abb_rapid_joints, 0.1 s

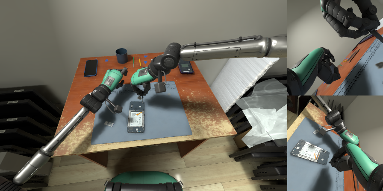R joints 108 34 -113 105 93 -37 -10, 468 8 850, 6 -8 -99, 22 97 -7, 0, tips 13 38 125, 21 48 122, 4 54 123, -9 33 67, -19 34 62. L joints 15 30 -27 103 -3 -7 23, 590 99 824, 73 -26 -63, -52 38 -76, 10, tips 17 -29 107, 18 -65 108, 6 -43 74, -10 -40 66, -21 -40 60. Torso joints 217. Base. Head 0 44. Camera 148 0 1258, 60 0 -80, 0 -100 0
T_ROB_R: MoveAbsJ [107.5,33.8,-112.9,105.2,93.3,-37.4,-9.9], vmax, fine, tool0;
T_ROB_R: g_MoveTo 0.0;
T_ROB_R: Set_thumb [13.2,38.0,124.6];
T_ROB_R: Set_index [20.6,48.1,122.5];
T_ROB_R: Set_middle [4.1,53.7,122.6];
T_ROB_R: Set_ring [-8.8,32.6,67.3];
T_ROB_R: Set_little [-19.3,34.1,62.3];
T_ROB_L: MoveAbsJ [14.8,29.6,-27.1,102.8,-2.6,-7.3,23.3], vmax, fine, tool0;
T_ROB_L: g_MoveTo 10.4;
T_ROB_L: Set_thumb [17.3,-28.9,106.6];
T_ROB_L: Set_index [17.8,-65.4,108.1];
T_ROB_L: Set_middle [5.9,-43.2,73.9];
T_ROB_L: Set_ring [-9.7,-39.9,65.8];
T_ROB_L: Set_little [-20.9,-39.5,59.5];
Set_torso [216.9];
Set_base [0.0,0.0,0.0];
Set_head [0.1,43.9];

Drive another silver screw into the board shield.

T_ROB_R: MoveAbsJ [96.4,33.7,-100.0,96.8,106.8,-50.8,-46.3], vmax, fine, tool0;
T_ROB_R: g_MoveTo 0.4;
T_ROB_R: Set_thumb [11.0,46.1,121.7];
T_ROB_R: Set_index [20.3,46.6,122.0];
T_ROB_R: Set_middle [4.7,49.0,120.3];
T_ROB_R: Set_ring [-9.0,32.6,66.8];
T_ROB_R: Set_little [-18.3,34.2,62.6];
T_ROB_L: MoveAbsJ [14.8,29.5,-27.1,102.6,-2.6,-7.2,23.3], vmax, fine, tool0;
T_ROB_L: g_MoveTo 10.3;
T_ROB_L: Set_thumb [17.3,-28.4,106.8];
T_ROB_L: Set_index [17.8,-64.7,108.0];
T_ROB_L: Set_middle [5.8,-43.3,74.1];
T_ROB_L: Set_ring [-9.7,-40.3,65.1];
T_ROB_L: Set_little [-20.7,-39.5,59.7];
Set_head [0.2,43.9];
